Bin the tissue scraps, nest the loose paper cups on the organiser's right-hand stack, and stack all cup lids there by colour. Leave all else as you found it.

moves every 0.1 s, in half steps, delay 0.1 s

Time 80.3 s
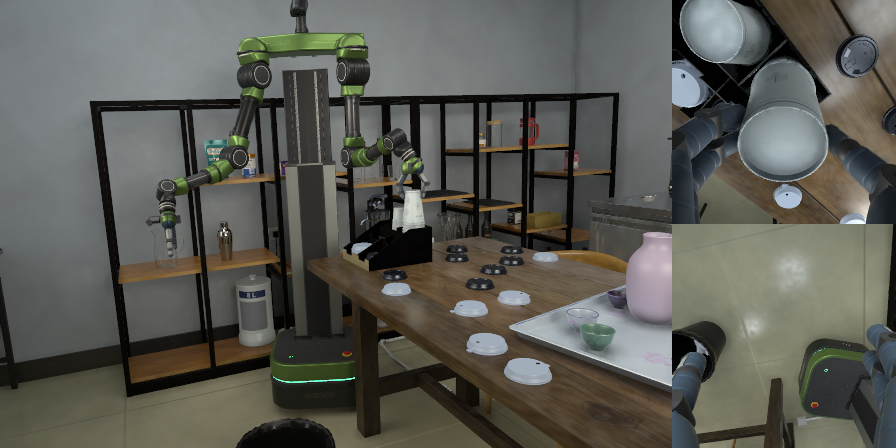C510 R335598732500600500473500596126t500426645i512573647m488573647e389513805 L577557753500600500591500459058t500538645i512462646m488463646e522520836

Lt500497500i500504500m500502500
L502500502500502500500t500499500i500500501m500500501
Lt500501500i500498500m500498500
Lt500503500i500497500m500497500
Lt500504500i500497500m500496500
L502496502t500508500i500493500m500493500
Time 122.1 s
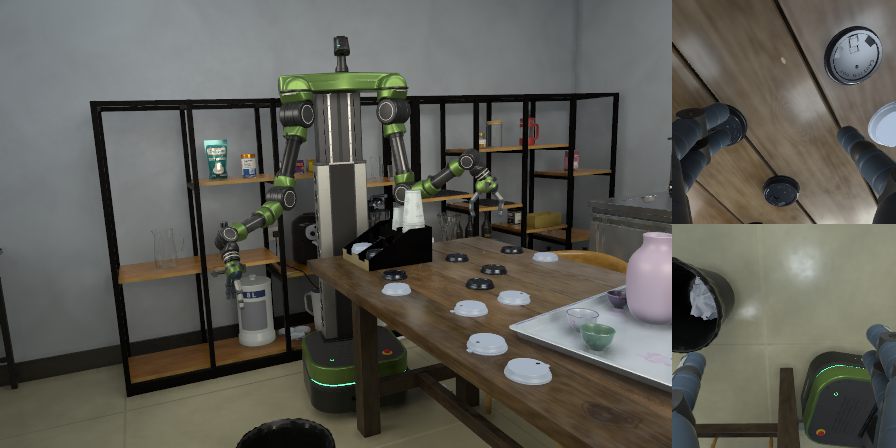C510 R401642700500600500455500589126t500426645i512573647m488573647e440558783 L657583766498600500597502477088t500553645i512448647m488448647e581563822

L614576524500492496500
L608576524500492498500
L596576520500492498500
L575570516
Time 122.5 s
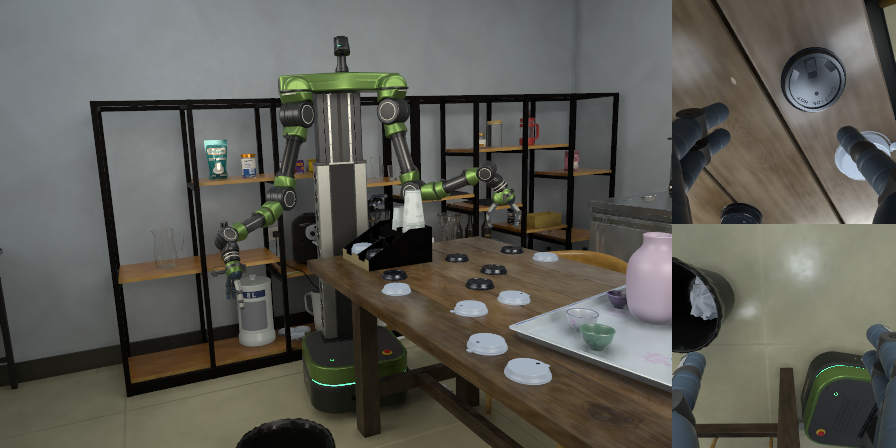C510 R401642700500600500455500589126t500426645i512573647m488573647e440558783 L676596770499600500598501481088t500553645i512448647m488448647e588562820

L551562511
L527540507
L512518501
L504504500498500498500
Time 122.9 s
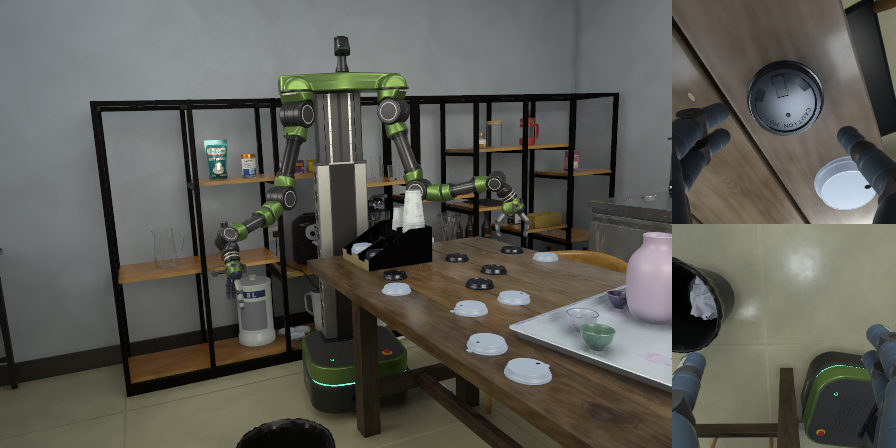C510 R401642700500600500455500589126t500426645i512573647m488573647e440558783 L684606772499600500599501483088t500553645i512448647m488448647e594560819

hold
hold
hold
L500530500t500505500i500495500m500495500
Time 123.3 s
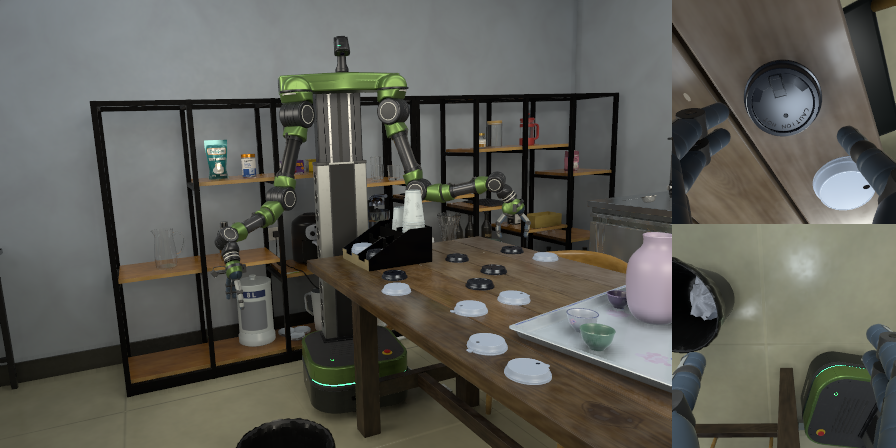C510 R401642700500600500455500589126t500426645i512573647m488573647e440558783 L684606772500600500599500483088t500553645i512448647m488448647e594560819

L500560500
L498574500
L498568500
L498546502
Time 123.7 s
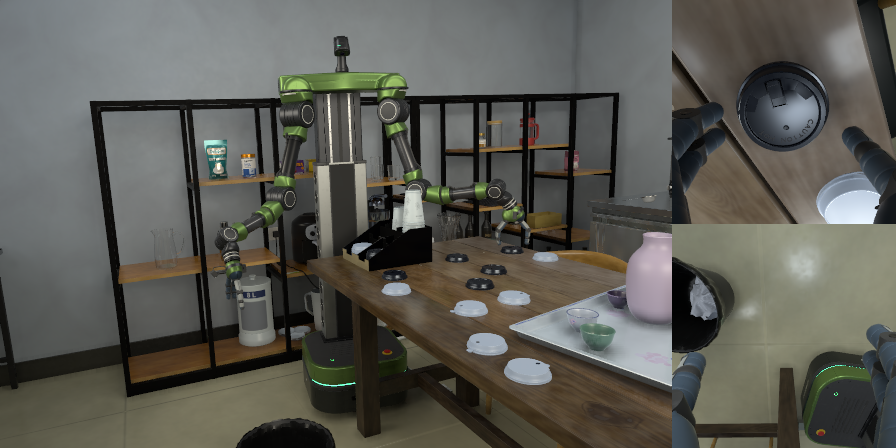C510 R401642700500600500455500589126t500426645i512573647m488573647e440558783 L684616772499600500599501483097t500557646i512444647m488444647e593560819

L500526502
hold
hold
hold
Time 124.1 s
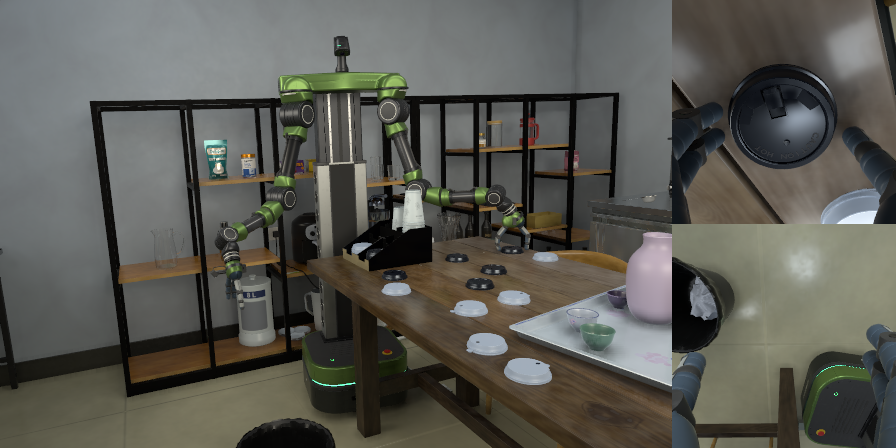C510 R401642700500600500455500589126t500426645i512573647m488573647e440558783 L684620772500600500599500483097t500558646i512443647m488444647e593560819

Lt500496500i500504500m500504500
Lt500488500i500512500m500512500
Lt500488500i500512500
Lt500488500i500512500m500512500
Lt500499500i500501500m500499500
Lt500496500i500503500m500501500
Lt500492500i500505500m500504500
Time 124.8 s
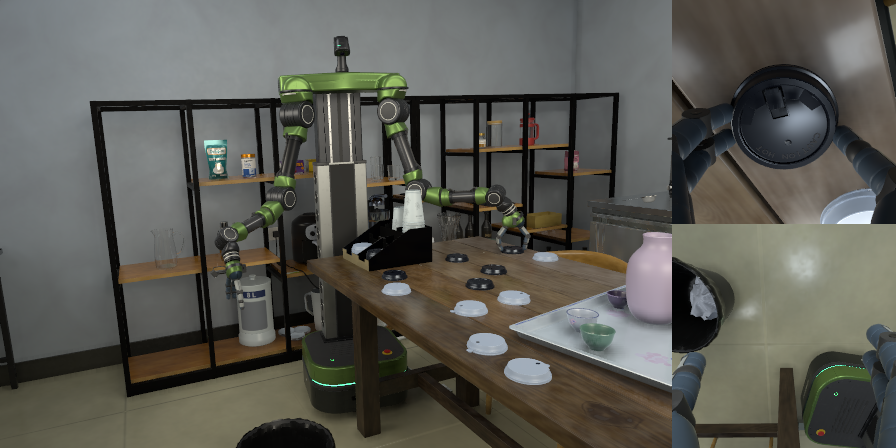C510 R401642700500600500455500589126t500426645i512573647m488573647e440558783 L684620772500600500599500483079t500549646i512452647m488453647e593560819

Lt500491500i500507500m500506500
Lt500490500i500509500m500508500
hold
L498484500
L496458500
L483428494500502500500
L463406486500504500500
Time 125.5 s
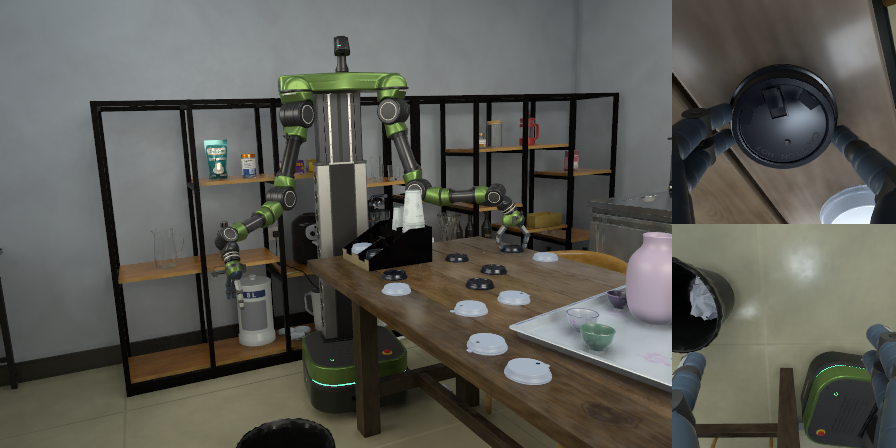C510 R401642700500600500455500589126t500426645i512573647m488573647e440558783 L684618772500600500599500483077t500547646i512452647m488453647e593560819

L438398475
L417402467500506500500
L406406460500506502500
L400410457500508502500
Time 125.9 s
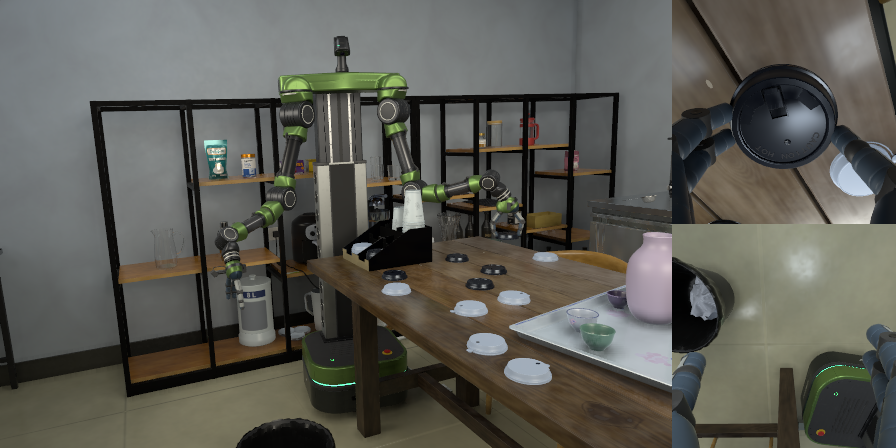C510 R401642700500600500455500589126t500426645i512573647m488573647e440558783 L674600767501600500598499480077t500547646i512453647m488453647e587562820

L398412457500508502500
L398412459500508502500
L398412459502508502500
L398410459502508502500
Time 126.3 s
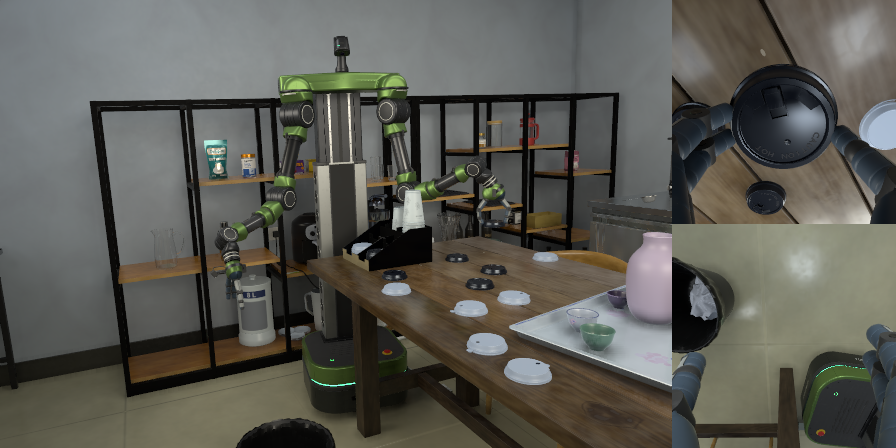C510 R401643700500600500455500589126t500426645i512573647m488573647e440558783 L656585760500600500597500476077t500547646i512453647m488453647e582563820

L398412459500508502500
L398412461500508502500
L397410463500508502500
L395410463500506502500
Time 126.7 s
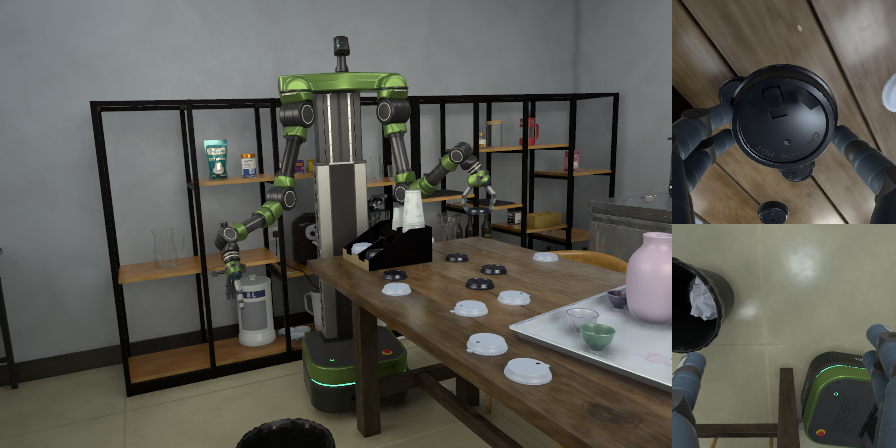C510 R401643700500600500455500589126t500426645i512573647m488573647e440558783 L641572754500600500596500472077t500547646i512453647m488453647e581562817

L400410459498508500500
L406408454496510498500
L415404447493512491500
L428400438487514487500
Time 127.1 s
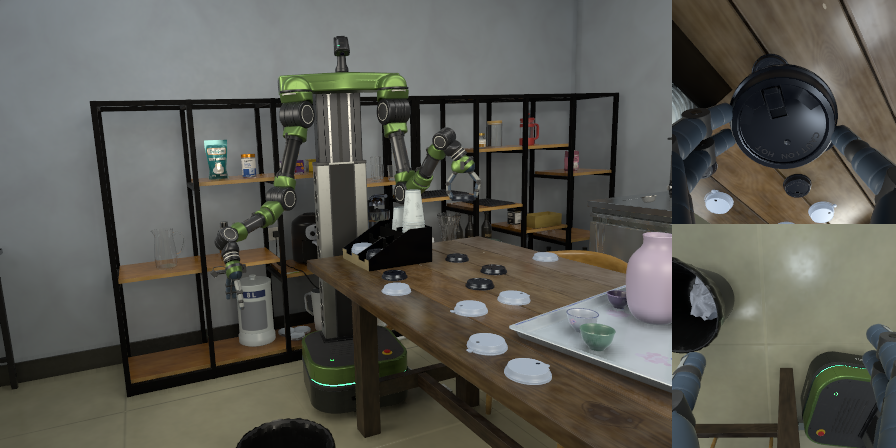C510 R401643700500600500455500589126t500426645i512573647m488573647e440558783 L624556747501600499595498467077t500547646i512453647m488453647e580561809

L435396433482514482500
L437396433480514480500
L429402434482514480500
L416414439484514484500
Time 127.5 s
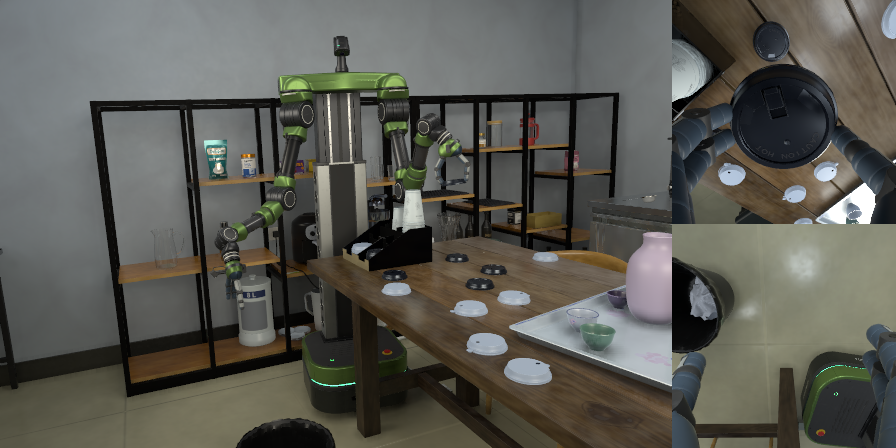C510 R401643700500600500455500589126t500426645i512573647m488573647e440558783 L613539735511599490591486461077t500547646i512453647m488453647e578557797

L399438443487514489500
L383466449490514495500
L374490458494514497500
L369508468496514502500
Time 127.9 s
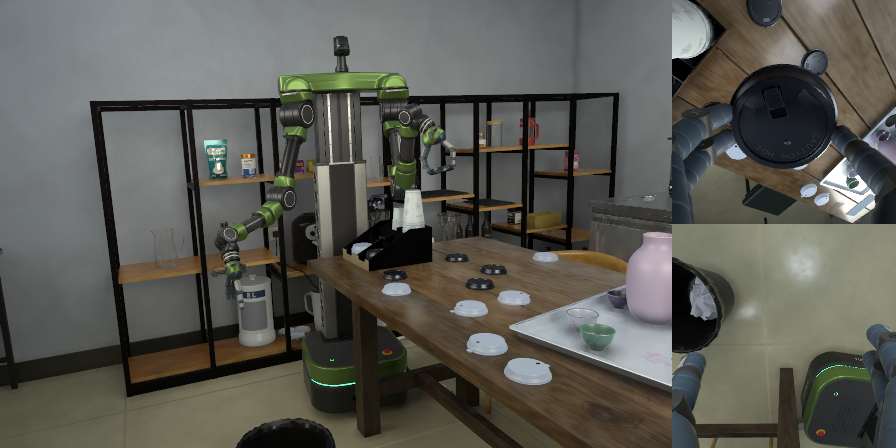C510 R401643700500600500455500589126t500426645i512573647m488573647e440558783 L594527723518596480585475454077t500547646i512453647m488453647e567552787

L369522480498514504500
L372540492497512506500
L381560505501510510500
L396580517505508513500
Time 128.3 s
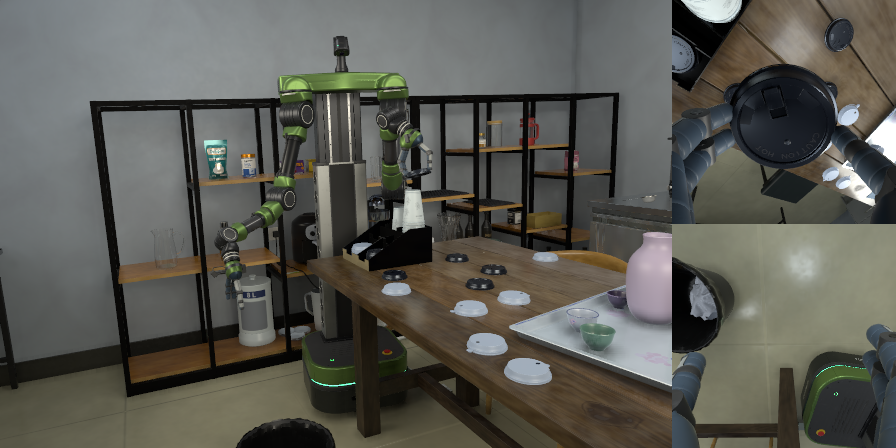C510 R401643700500600500455500589126t500426645i512573647m488573647e440558783 L574531720515596478582475449077t500547646i512453647m488453647e560553789

L411596527509506513500
L424608534511502513500
L431614539513500513500
L437614544513498513500
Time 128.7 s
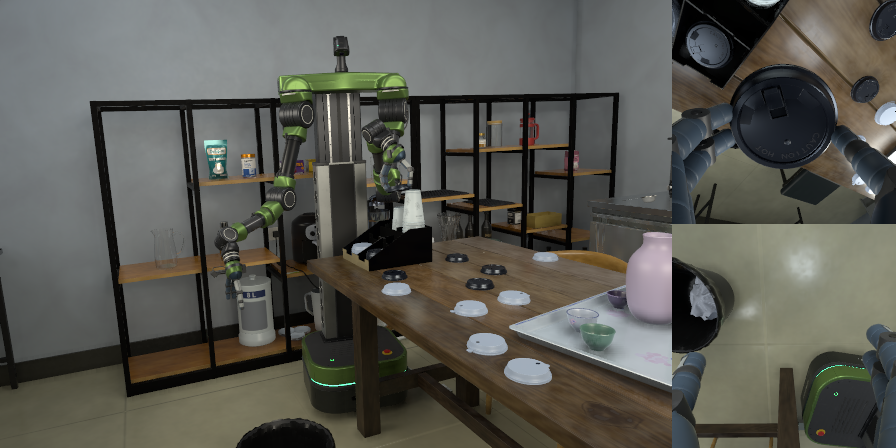C510 R401643700500600500455500589126t500426645i512573647m488573647e440558783 L557546723508598481582482445077t500547646i512453647m488453647e557557799

L441614546515498512500
L442616550515496510500
L446616553515494508500
L450616553515494506500
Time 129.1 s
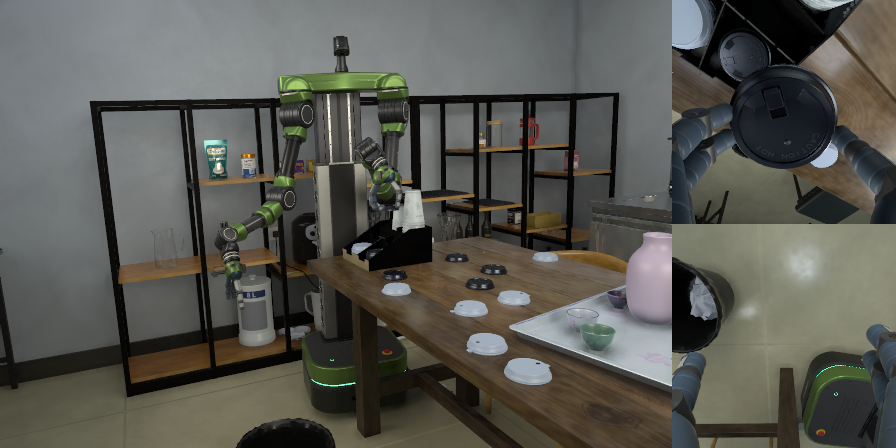C510 R401643700500600500455500589126t500426645i512573647m488573647e440558783 L545568732502600490584493446077t500547646i512453647m488453647e559562814

L461610548516494504500
L472602539512494503500
L481588528508496503500
L490574517
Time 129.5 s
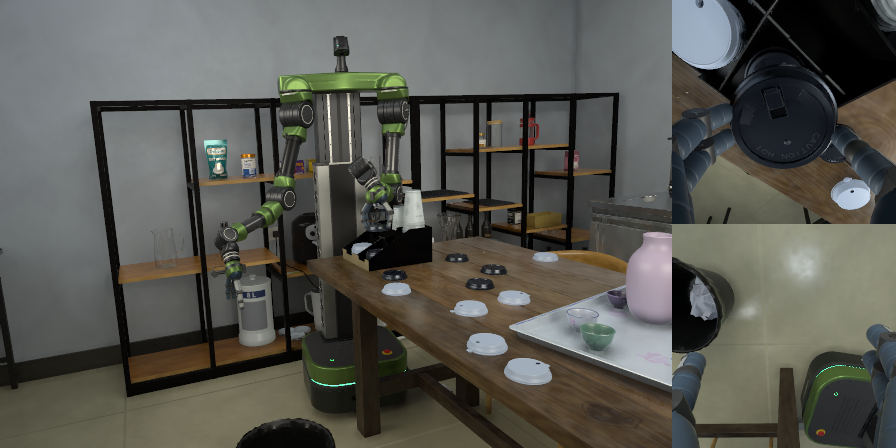C510 R401643700500600500455500589126t500426645i512573647m488573647e440558783 L538585739500600498585499448077t500547646i512453647m488453647e561563819

L497564510
L500556504500500500500
L504548504
L506542505
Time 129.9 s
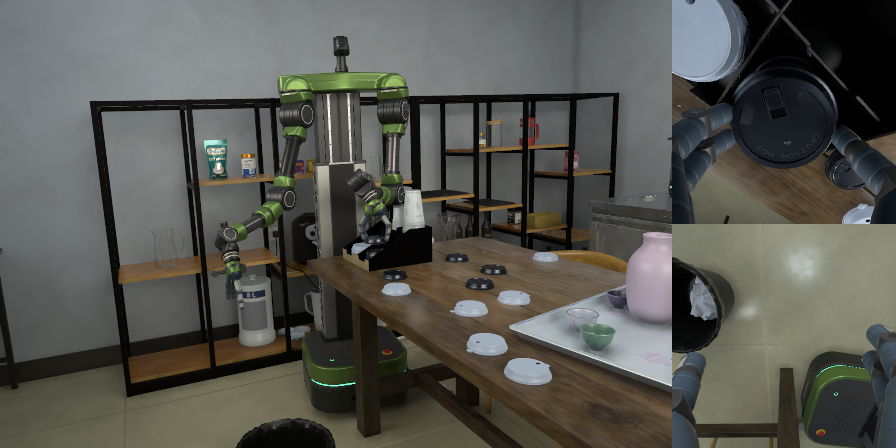C510 R401643700500600500455500589126t500426645i512573647m488573647e440558783 L537597740500600500586500449077t500547646i512453647m488453647e562564823

L508538505
L506534505
L504530504
L504526504
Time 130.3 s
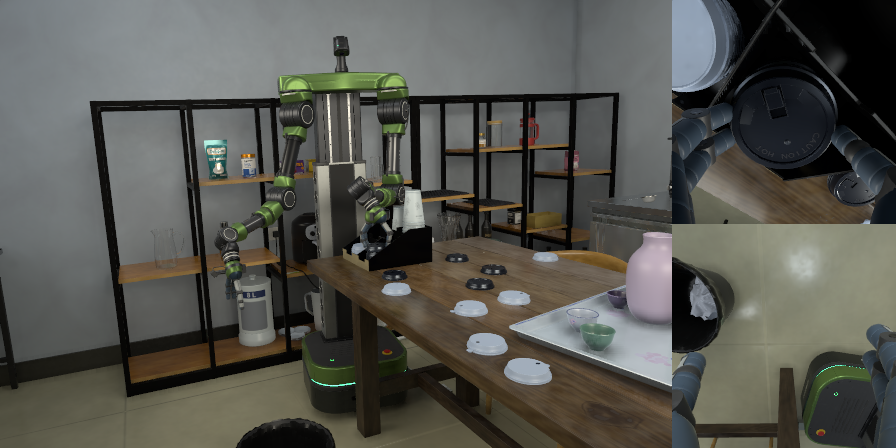C510 R401643700500600500455500589126t500426645i512573647m488573647e440558783 L538604741500600500586500449077t500547646i512453647m488453647e563564825

L504518504
L504510502
hold
hold
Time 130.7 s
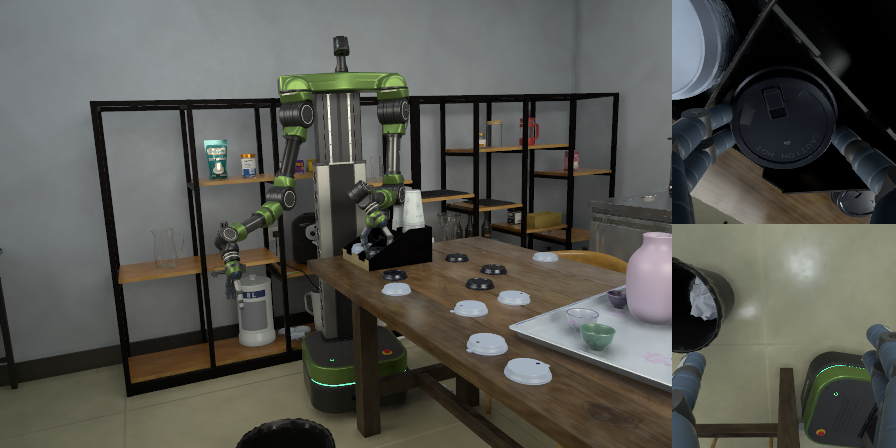C510 R401643700500600500455500589126t500426645i512573647m488573647e440558783 L538608741500600500586500449077t500547646i512453647m488453647e564564825

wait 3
Lt500495500i500504500m500504500
Lt500499500i500500501m500500501
Lt500502500i500498500m500498500
L500494502t500503500i500497500m500497500
L500472502t500504500i500497500m500496500
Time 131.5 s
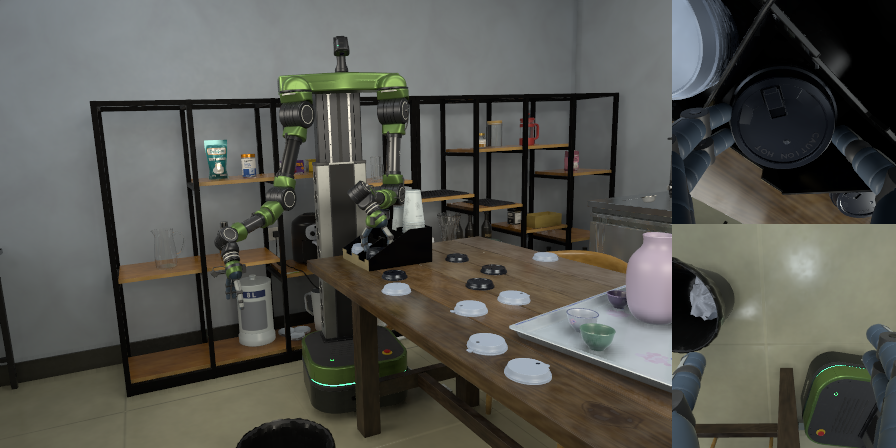C510 R401643700500600500455500589126t500426645i512573647m488573647e440558783 L538608741500600500586500449080t500548646i512451647m488452647e564564826

L502444500t500504500
L506412499
L515392494
L532384481
